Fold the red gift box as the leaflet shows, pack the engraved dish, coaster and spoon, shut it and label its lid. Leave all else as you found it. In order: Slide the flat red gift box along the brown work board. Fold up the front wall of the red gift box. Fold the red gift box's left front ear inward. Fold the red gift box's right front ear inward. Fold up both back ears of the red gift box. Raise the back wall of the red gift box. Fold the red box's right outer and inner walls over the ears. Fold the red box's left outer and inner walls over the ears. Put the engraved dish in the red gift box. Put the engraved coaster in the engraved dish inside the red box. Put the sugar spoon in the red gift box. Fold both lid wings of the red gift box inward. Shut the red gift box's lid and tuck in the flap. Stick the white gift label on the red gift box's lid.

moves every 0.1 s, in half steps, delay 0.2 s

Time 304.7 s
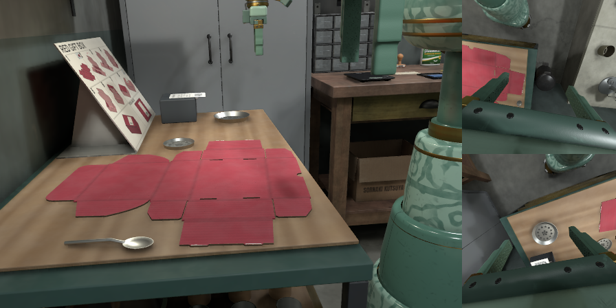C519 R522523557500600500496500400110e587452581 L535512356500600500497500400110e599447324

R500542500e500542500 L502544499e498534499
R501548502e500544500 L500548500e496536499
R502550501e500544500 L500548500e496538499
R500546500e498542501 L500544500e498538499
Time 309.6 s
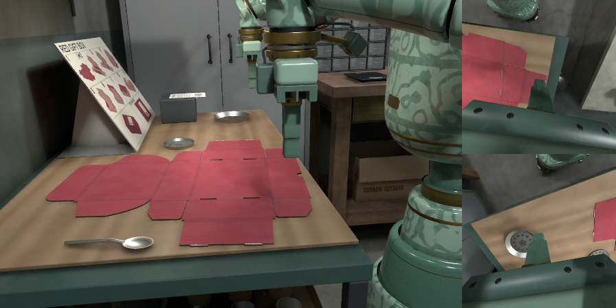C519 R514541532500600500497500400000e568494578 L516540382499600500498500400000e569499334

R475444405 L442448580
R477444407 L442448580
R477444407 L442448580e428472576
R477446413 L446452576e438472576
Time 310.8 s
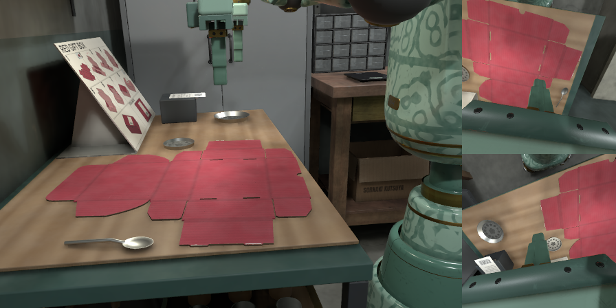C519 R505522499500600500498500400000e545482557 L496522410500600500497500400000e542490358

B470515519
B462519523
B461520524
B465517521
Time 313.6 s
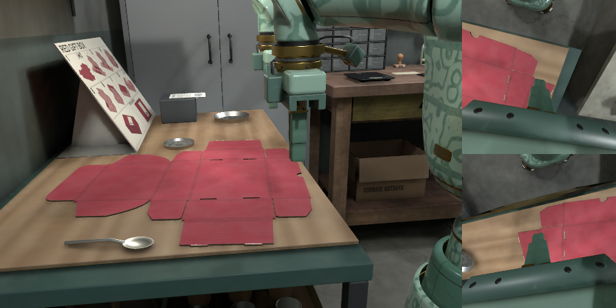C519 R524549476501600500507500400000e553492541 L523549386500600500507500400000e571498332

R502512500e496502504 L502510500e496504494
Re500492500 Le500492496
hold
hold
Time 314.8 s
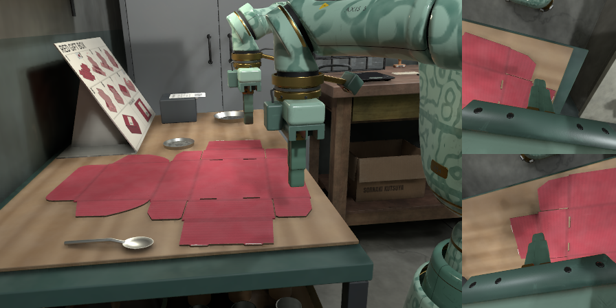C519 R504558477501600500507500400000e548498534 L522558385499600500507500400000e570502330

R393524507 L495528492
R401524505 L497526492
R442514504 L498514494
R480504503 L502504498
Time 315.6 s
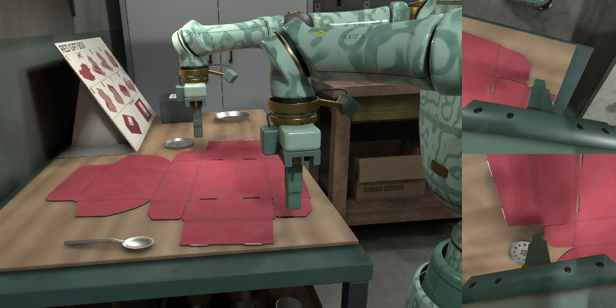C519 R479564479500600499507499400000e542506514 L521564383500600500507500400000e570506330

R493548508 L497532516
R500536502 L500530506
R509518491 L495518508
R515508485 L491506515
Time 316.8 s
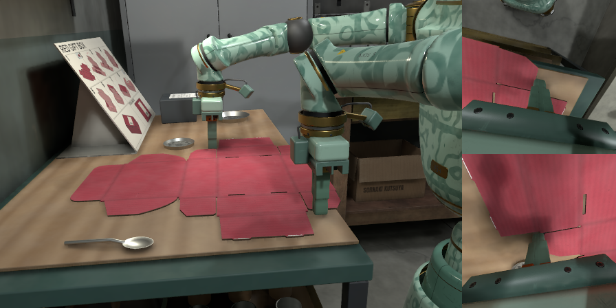C519 R490572482497600500506500400000e545509528 L537572393500600499507499400000e570509330

R532512498 L529496514
R522512495
hold
L500498504
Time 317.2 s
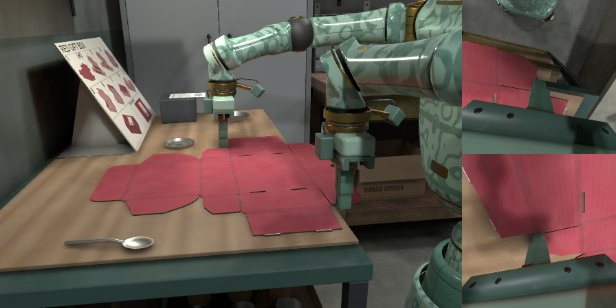C519 R494572483497600500506500400000e547509532 L543572396500600499507499400000e571508330

R514512495
R510508499 L504494500
R508500503 L506484496
R506472502 L506458496
R506444496 L506438502
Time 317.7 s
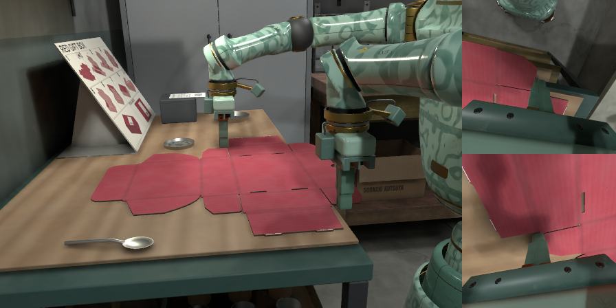C519 R494572483498600500506500400000e547509532 L544571395501600500507500400000e571508329

R518452465 L524456524
R535484430 L543488545
R540500412500498498500 L551504553500498500500
R540500412500498500500 L552502556
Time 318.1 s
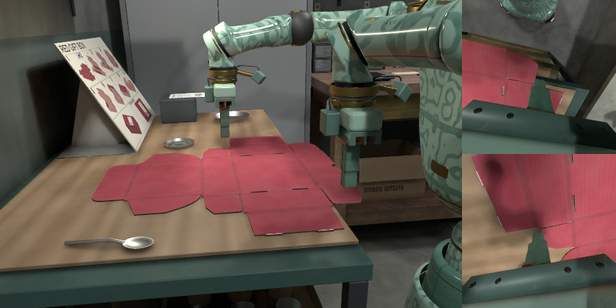C519 R497565478500600500507500400000e546504529 L548562399500600500507500400000e569502331

R542500413 L554502558e467500544
R539500418 L551502553
R525500450 L532502532
R509502483
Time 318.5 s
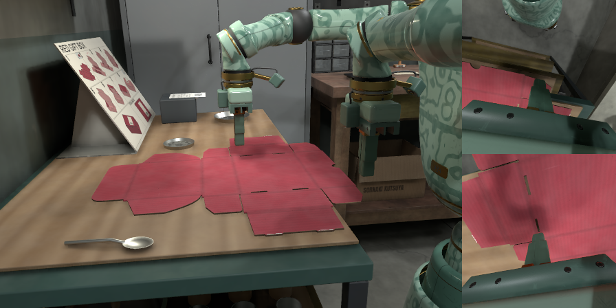C519 R506565459500600500508500400000e543502518 L559563411500600500508500400000e562501340

L502500502
hold
R502500500500498500540 L500500502
R502508500500500500540 L499506516504500504500
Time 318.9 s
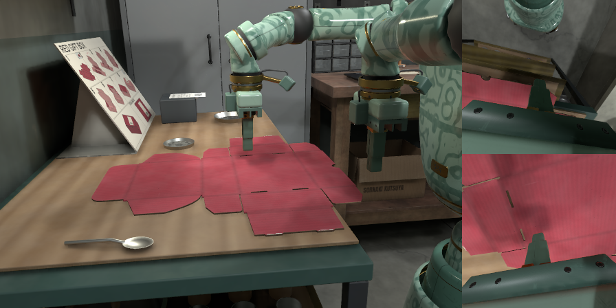C519 R508565454500600500508500400000e543503517 L561563413500600500508500400000e562501342

R504516498500500500540 L498514530507500509500
R504522496500500500540 L498518536509500511500
R504522496500500500540 L498520534511500511500
R502522498500500500535 L498522530511500511500
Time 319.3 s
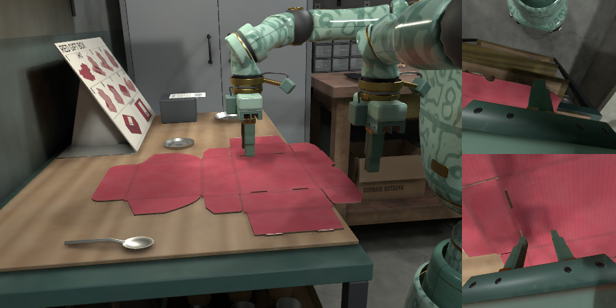C519 R508567454500600500508500400060e543504517 L561565418496600503508504400000e560504345

R502522500 L498526528509500511500
R502520500 L497530522507498511500
R502522500 L495532516507498509500
R502524502 L488522505
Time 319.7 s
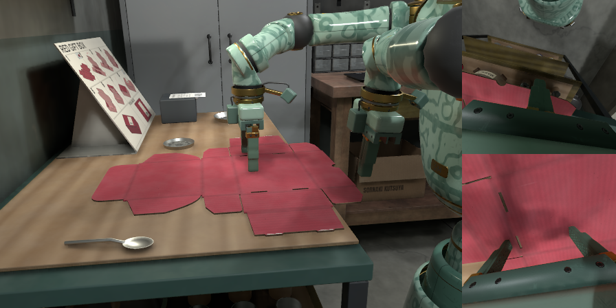C519 R509572454500600499508499400110e543507516 L560571424488599510508511401000e559510347

L480508499
L480484499
L486464499
L484452499
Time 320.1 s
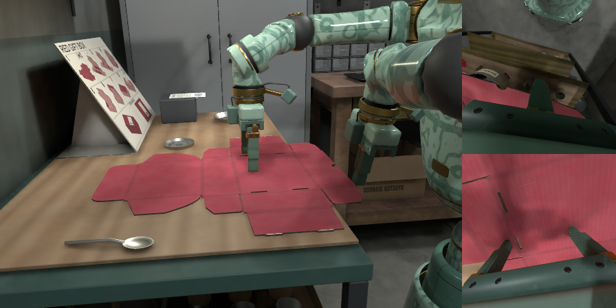C519 R509572454500600499508499400110e543507517 L557574425486598513508514401000e559512347

L478452499
L466454498e500474496
L456456497
L444464494
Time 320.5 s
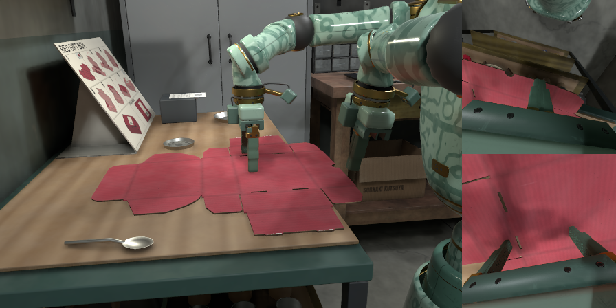C519 R509572454500600499508499400110e542507517 L554564425485598513508514401000e559505346

L438476496
L438492496
L442506496
L448518497
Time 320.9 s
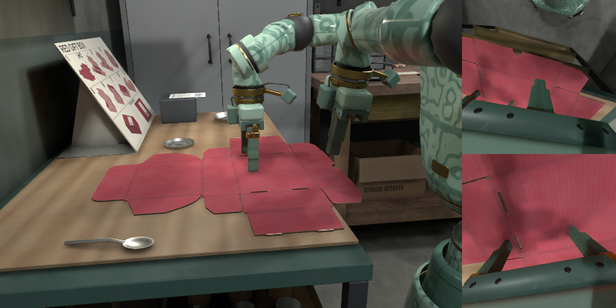C519 R509572454500600499508499400110e542507517 L542557424486598513508514401000e559503345

L456524497
L474518496
L492504497
L518488501
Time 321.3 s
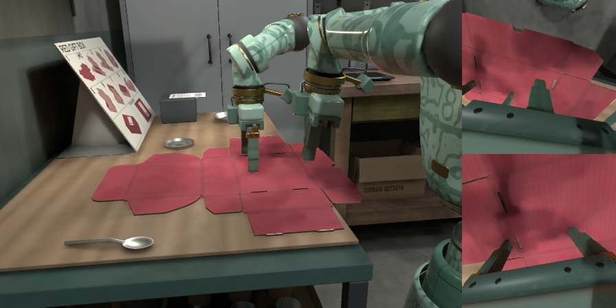C519 R509572454500600499508499400110e542507517 L532561423486598513508514401000e558506346

L540476503
L550478503
L552490503
L556506504e502502498
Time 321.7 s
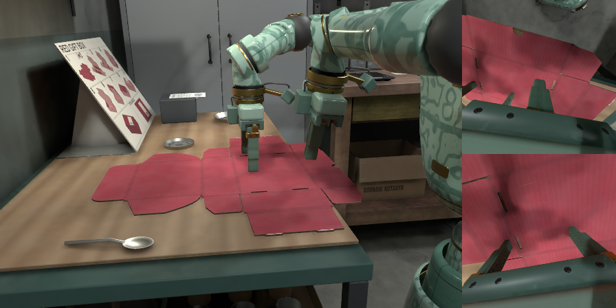C519 R509572454500600499508499400110e542507517 L538558424485598513508514401000e559503345

L556518498498500498500
L542526465493500491500
L525532427487502483500
L518532407483502479500
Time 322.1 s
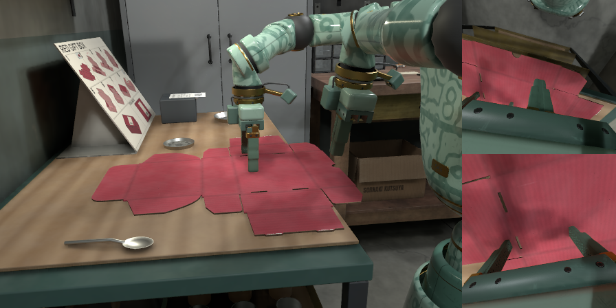C519 R509572454500600499508499400110e543507516 L550560423486598512508513401000e560503343

L516528413483502481500
L510518447489500487500
L501508480
hold
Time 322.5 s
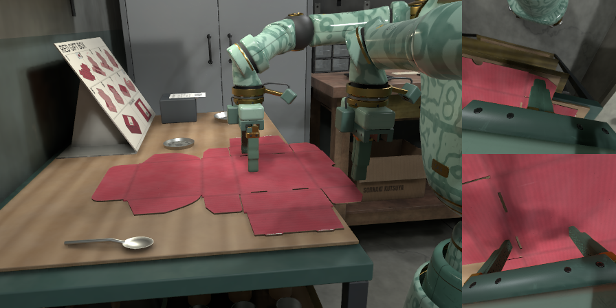C519 R509572454500600499508499400110e543507517 L554566405499600501508501400000e567504334

L498500500
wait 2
L496500500
hold
L496500500
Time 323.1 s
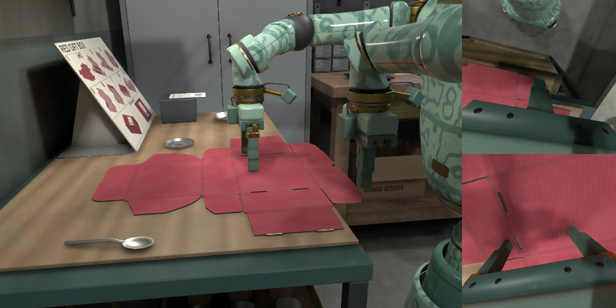C519 R509572454500600499508499400110e543507517 L554566404500600500508500400000e567504334

hold
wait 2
L506504524503500508500
L515508547507500516500
L518510555509500521500
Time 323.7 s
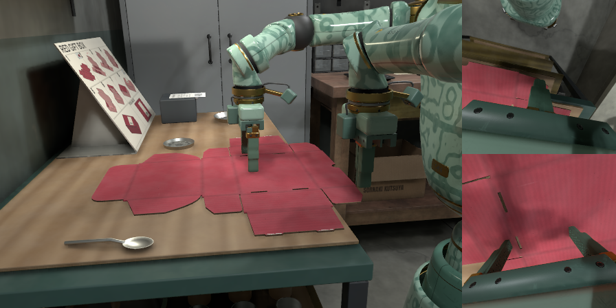C519 R509572454500600499508499400110e543507517 L554566405499600500508500400000e566504335

L517510553509500521500e476522534
L513516551509498521500
L507526547509498519500
L499538540509500517500
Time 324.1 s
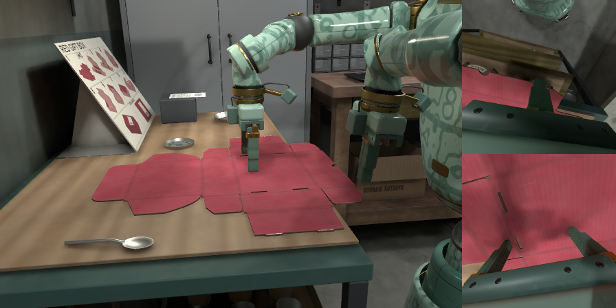C519 R509572454500600499508499400110e542507517 L558569417484599506508507401000e561508343

L494544532507500515500
L483534515505498510500
L476516502
L478488499
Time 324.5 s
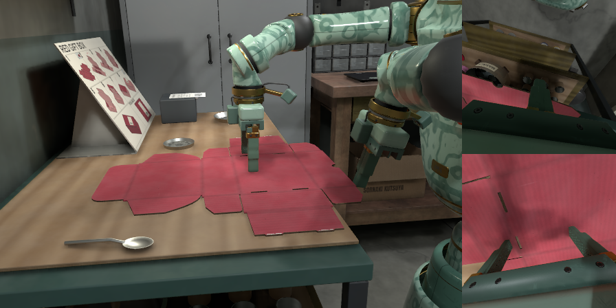C519 R509572454500600499508499400110e542507517 L558577424473596511507513401000e559516348

L484464499500502498500
L482450499501502492500
L476446498501502488500
L464444500501502484500
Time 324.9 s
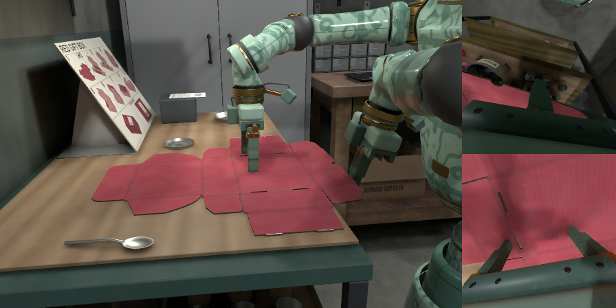C519 R508572454500600499508499400110e542507517 L554573424473596512507514401000e559512346

L454448499501502482500
L440458498
L434474496
L434492496500500500500
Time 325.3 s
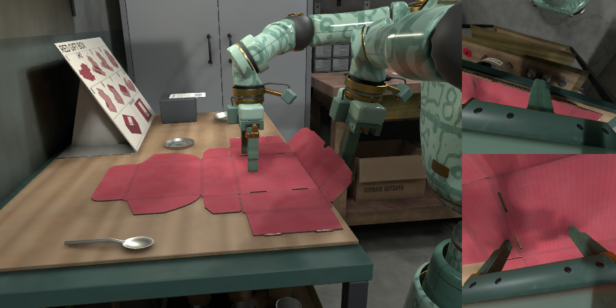C519 R508572454500600499508499400110e542507517 L547561424485598513508514401000e560504345

L436506496
L442518494
L452524495
L470518496e500522504
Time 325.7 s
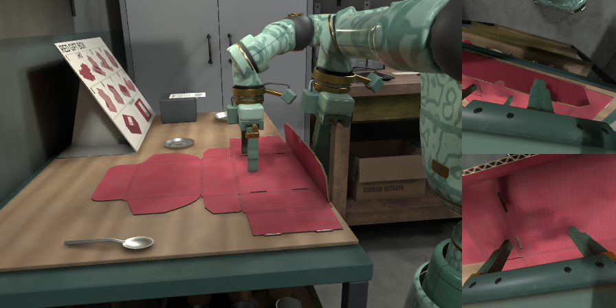C519 R508572454500600499508499400110e542507517 L535560423486598513508514401000e559505346

L490506499
L514490501
L536478502
L550480503
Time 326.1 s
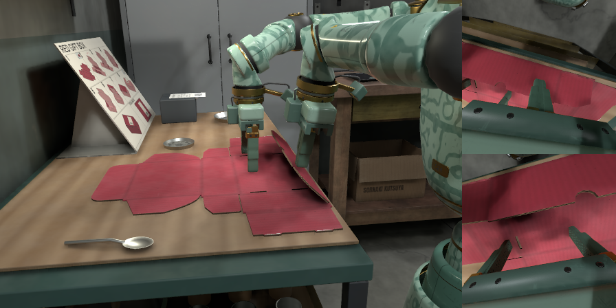C519 R508572454500600499508499400110e543507517 L531562423486598513508514401000e559507346

L554490504
L556506506
L556518498498500498500
L545526463493500489500
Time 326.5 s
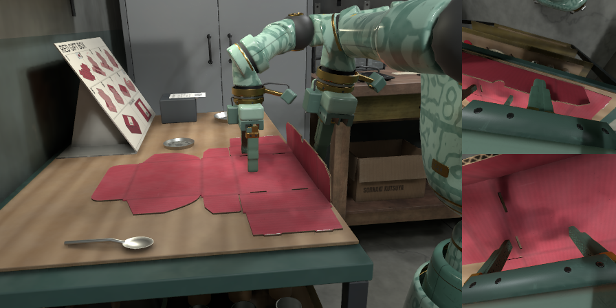C519 R508572454500600499508499400110e543507517 L542559423485598513508514401000e560504345

L527530426487502483500
L520532409483502479500
L518530413483502479500e533510454
L510518445
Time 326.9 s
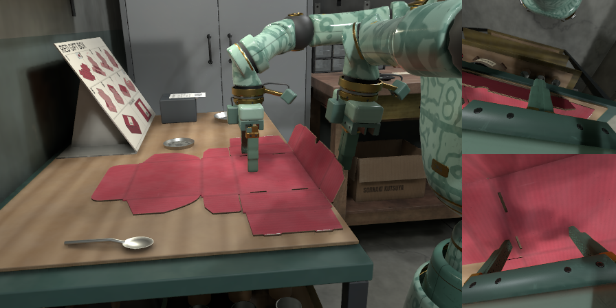C519 R508572454500600499508499400110e543507517 L550565413493600506508507401000e565505337

L503506480496500496500
L498500498
R502524502
L492500499
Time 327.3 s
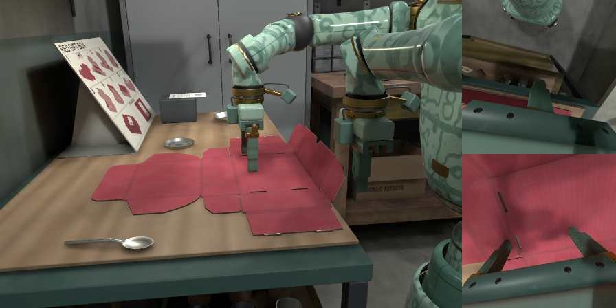C519 R508572454500600499508499400110e543507517 L552568404500600501508501400000e568506333

L460500495
L428502493
L420502503
L425502515
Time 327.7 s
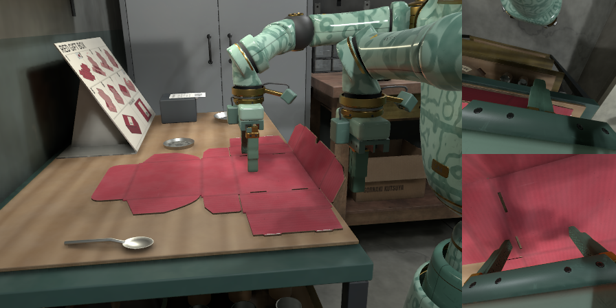C519 R508572454500600499508499400110e543507516 L547568403500600500508500400000e567506334

L431500536
L440500552
L455500567506500502500
L475502567512500501500
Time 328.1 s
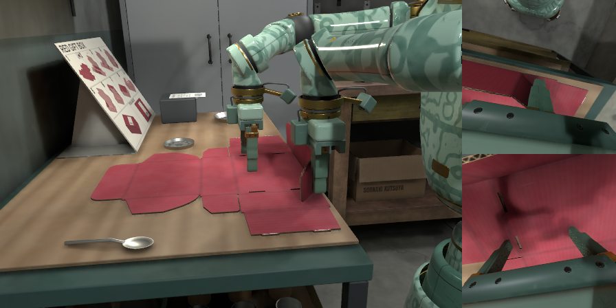C519 R508572454499600499507499400109e543507517 L532568407500600501508500400000e560507343

L500500558516500501500
L517500547512500501500
L526500538508500503500
L528502530
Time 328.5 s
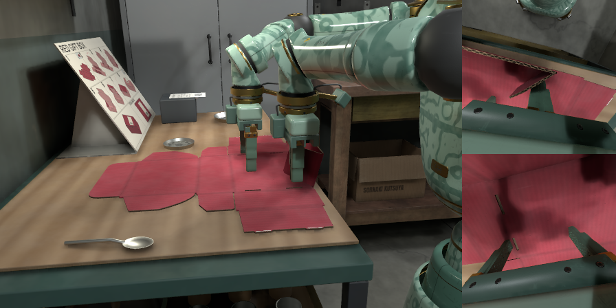C519 R508572454499600499507499400108e543507517 L529568420500600508507508401000e557509350

L521502517
L506502500500500498500
L480502473496500498500
L461502447492500497500e507504484
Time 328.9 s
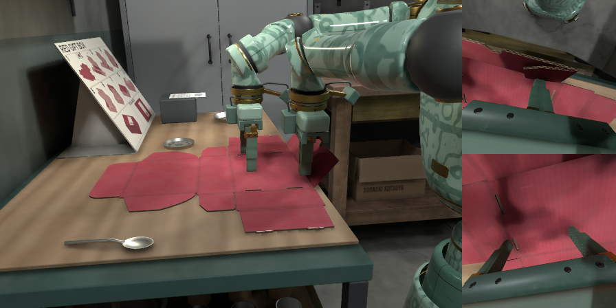C519 R508572454499600499508499400109e543507517 L533568425499599511507511401000e557509351

L470500436488500499500
R508518501 L486500441486500499500
R509494511 L469496460488500499500
R514464525 L441492484
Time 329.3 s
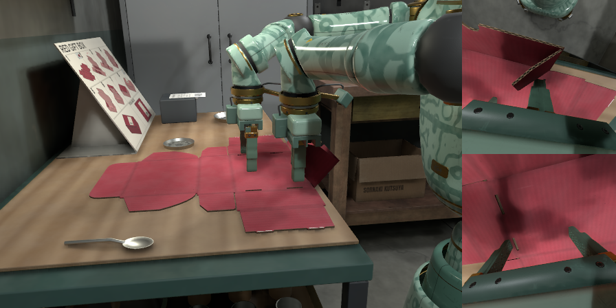C519 R508572454499600499508499400109e543507517 L528568415500600504507504400000e559508347

R513440543 L433488510
R516438553 L444488530
R520444563 L454490551
R521448572500502498500 L464492562
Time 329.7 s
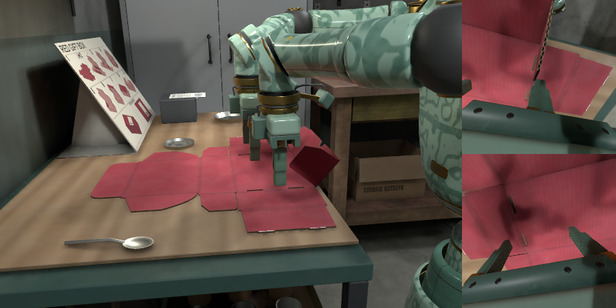C519 R510563460500600500508500400110e544500525 L516566413501600501507500400000e555507354

R521450574 L481494545
R521454570
R515470541 L502500502500500502500
R507488514
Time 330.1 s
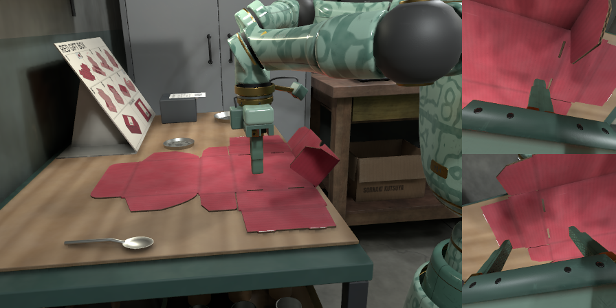C519 R515553475500600499507499400110e551494539 L510565423501600500507500400000e552506363

hold
hold
hold
hold
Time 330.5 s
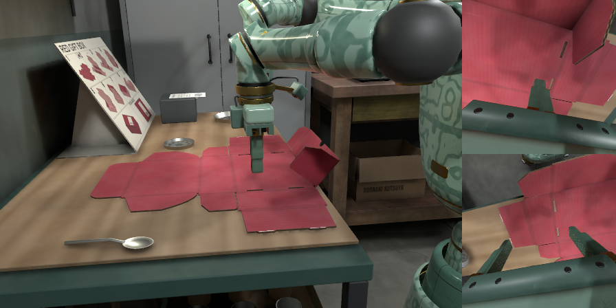C519 R516550479500600500507500400110e552493541 L510565423500600500507500400000e552506363

L502500500
L504500500
hold
hold
hold
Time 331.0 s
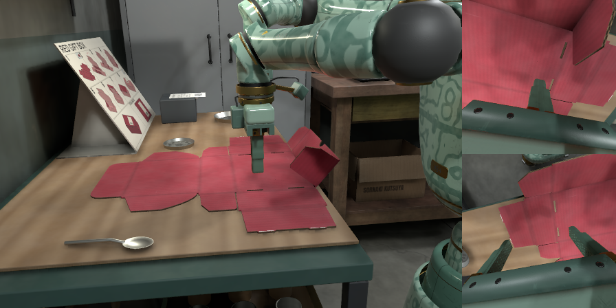C519 R516550479500600500507500400110e552493541 L511565423500600500507500400000e552506363

R538500507500502500460 L498504502500500500540
R575502515500502500460 L496510506500502500540
R591502520500502500460 L497512508500502500540
R591504516500502500460 L496512506500502500540
R588512508500500500460 L494514504500500500540
